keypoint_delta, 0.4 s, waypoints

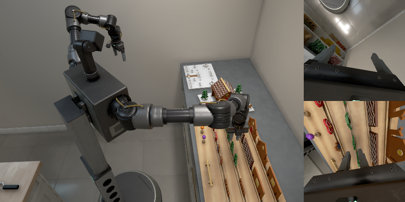R 368 1050 786, 0 100 0, 100 0 -4, 24. L -329 856 1468, 0 100 0, -63 0 78, 110. Base. Camera 1189, -7 67 74, 100 10 0

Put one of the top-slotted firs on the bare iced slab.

R500578502501500501501499501 L500500500
